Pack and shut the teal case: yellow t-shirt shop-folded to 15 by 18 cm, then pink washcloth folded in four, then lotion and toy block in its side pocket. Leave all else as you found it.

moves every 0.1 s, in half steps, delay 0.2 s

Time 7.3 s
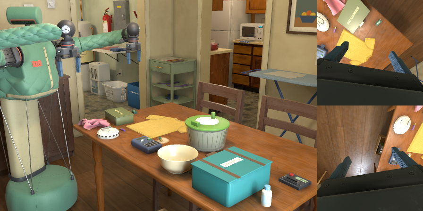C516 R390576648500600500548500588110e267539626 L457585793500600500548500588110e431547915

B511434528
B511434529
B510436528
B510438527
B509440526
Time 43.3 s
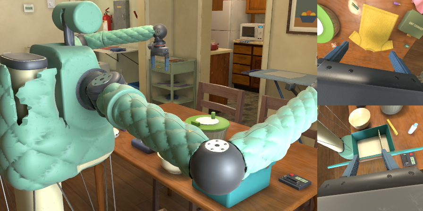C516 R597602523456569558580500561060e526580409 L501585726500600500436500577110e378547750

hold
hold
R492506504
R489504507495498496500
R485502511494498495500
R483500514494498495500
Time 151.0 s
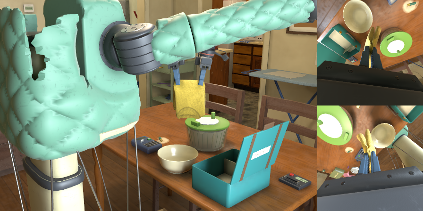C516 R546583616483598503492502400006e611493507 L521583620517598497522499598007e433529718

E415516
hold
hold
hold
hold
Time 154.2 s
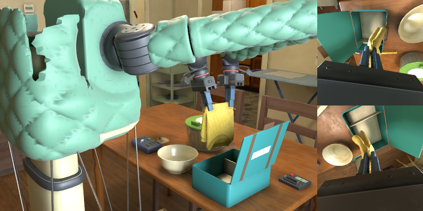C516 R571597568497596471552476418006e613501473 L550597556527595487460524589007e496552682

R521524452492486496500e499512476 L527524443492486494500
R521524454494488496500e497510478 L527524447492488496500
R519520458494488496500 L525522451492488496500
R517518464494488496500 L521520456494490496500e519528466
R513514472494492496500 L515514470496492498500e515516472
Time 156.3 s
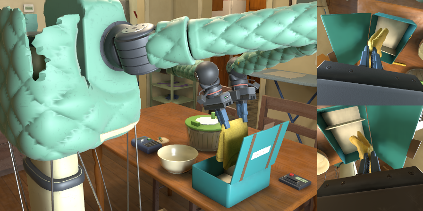C516 R580606552507593463562467429006e611504463 L560606537534593484448533579007e507564665

hold
hold
hold
R498504498e502518500 L498504498498498498500
R500512496498500498500e504530500 L500514496496498498500
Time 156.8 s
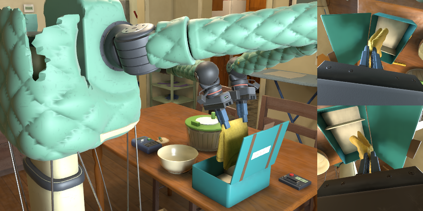C516 R580606552507593463562467429006e611504463 L560606537534593484448533579007e507564665

R502524492496502496500e506542502 L504524492494498498500
R504528490494502494500e506538510 L506528490494498496500
R504532490494502494500e506528516 L504532490494498496500
R504534490494502494500e506522520 L504534490492496496500
R502532492494502494500e508516518 L504532492492496496500
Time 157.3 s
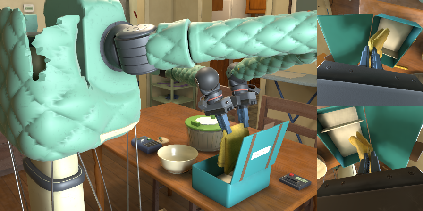C516 R581613550509591459560462429006e612512463 L562613534537591480448537577007e505571665

R500534492494500496500e508518518 L502534492492498496500
R502534492494500496500e505520522 L502534492494498496500
R502532494496500496500e503518522 L500534494496498496500
R502534494496500496500 L502534494496500496500
R500532496 L502532496
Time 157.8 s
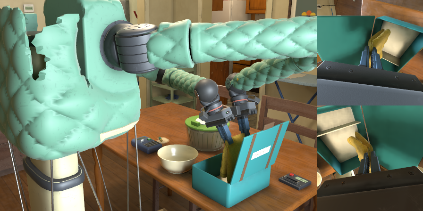C516 R583623547512588455558457431006e614516467 L563623532540589476448543574007e501579664

R498534496498500498500e504538506 L500534496498500498500e488518496
R500534498e502552498 L498534496e488520496
R500532496498500498500e502544502 L498530496498500498500e490518498
R498528496 L498528496e490520500
R498516500 L498518500498498498500e492514500
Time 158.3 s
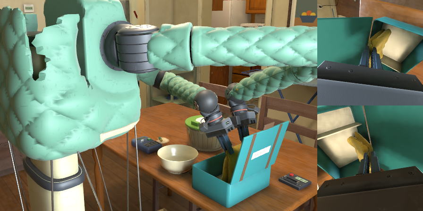C516 R584633546513587453557455432006e614524468 L564632531541588475449545573007e499585663

R498512502 L496512500
R498504502498500498500 L496504500498500500500
L498500500
hold
hold
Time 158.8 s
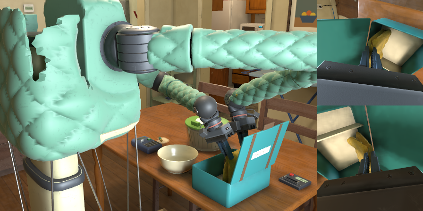C516 R584636546514587453557454432006e615526470 L564636531542587474449546572007e497587663

hold
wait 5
R496502498 L498502498
R498508498 L498508498
R498514498 L498514498
R498518500 L496518500
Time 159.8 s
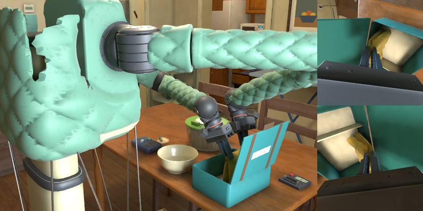C516 R584636546514587453557454432006e615527470 L565636531542587474449546572007e497587663

R496520502 L496520500
R496520504 L496520502
R492520506 L494520506
R490518508 L490518510e490504508
R490516510 L490516512
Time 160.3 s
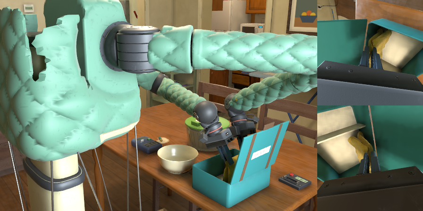C516 R584642547514587452557453432006e615530473 L564642531542587474449546572007e495591662

R490516512502500500500 L490516512
R488516512 L488518512
R488514512 L486516512502500500500
R488514514502500502500 L486514514
R486514516 L488514514
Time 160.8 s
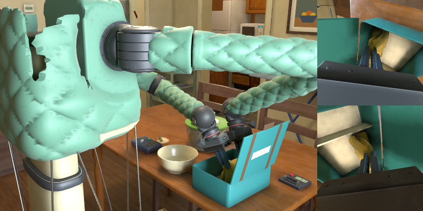C516 R581647549514587453557454431006e615533477 L562647534542587474449546572007e492593665

R486514516502500502500 L488514514502500502500
R486514516502500502500e501510524 L486514514e498494508
R488514514504500502500 L486514516504500502500e498494508
R488514514504500502500 L486516516504500504500e496498506
R488512512504500502500 L486512512504500504500
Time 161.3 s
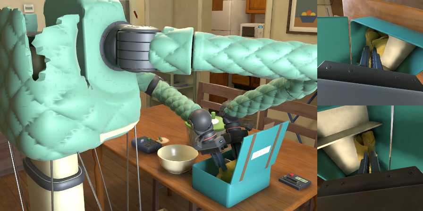C516 R579652553512588455557457430006e616536481 L559652538541588476448544573007e490593667

R488508512 L490510510
R490506510502498502500 L492506508
R492504506 L492504506502498502500
R496502502 L494500504
L496498500500500500500
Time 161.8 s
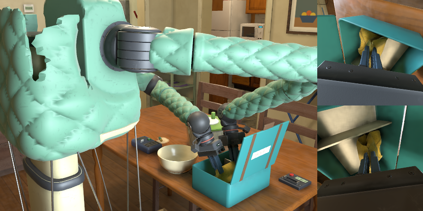C516 R576655556510590457559460430006e616538483 L557655541538590478447541575007e488593668

hold
hold
hold
Re502492510
Re503476524
R496496502e505458540
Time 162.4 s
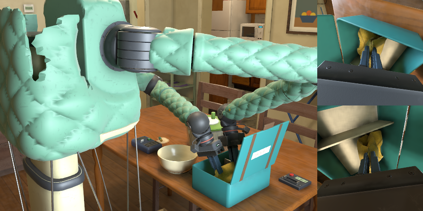C516 R576656556510590457559460430006e616538484 L557655541538590479447540575007e488593668

Re503456548
Re503452546
Re499450546
Re499460544
hold
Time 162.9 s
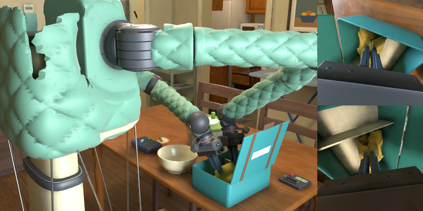C516 R576656556510590458559460430006e616528492 L557656541538590479447540575007e488593668

R498496500
hold
hold
hold
R494500504502500500500 L494502504502500500500
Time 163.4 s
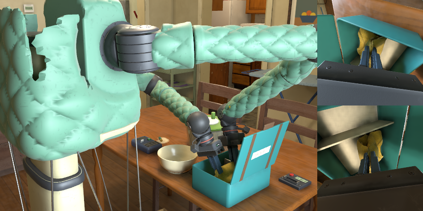C516 R576655556510590458559460430006e616523497 L557655541538590479447540575007e488593668

R492504508504500502500e502526488 L492506508504500502500
R488510512506500504500e500540482 L488510514506500504500
R488514514508500506500e500540480 L486512516506500506500e500500504
R486516516508500506500e500540484 L484516516508500506500e504492502
R486512518508500506500e498540484 L486514516508498506500
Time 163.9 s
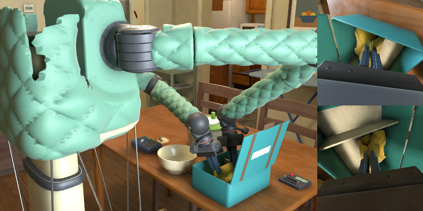C516 R574658558507592461560465428006e616528493 L555658543535592482446536576007e488593669

R484514516508500506500e498538486 L486514516508498506500
R486516516510500506500e496542482 L484516518510500508500
R486514520512500506500e497542476 L484514518512500508500
R484516518514500508500e497538472 L486514518512500508500
R484516516514500510500e495540472 L486516516514500510500
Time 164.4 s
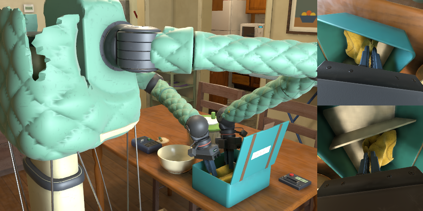C516 R571662563502595468561474425006e616538488 L552662548530595490444526579007e490591668

R486514516514500510500e495536470 L486514516514500510500
R486514516514500510500e495530478 L484514514512500510500
R488512514512500508500 L486512516512500510500
R490508512510498506500 L490508512510500508500
R492506508506500504500 L492504508506500504500
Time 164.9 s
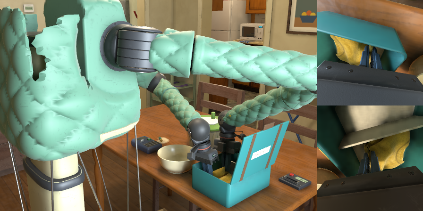C516 R568667567493598480563488423006e615545481 L548667552521598501442512581007e493589666

R494502504504500502500 L494502502
hold
hold
hold
R498498498500500500512 L498498500502500500511
R500498498500500500520 L500498498502500500519
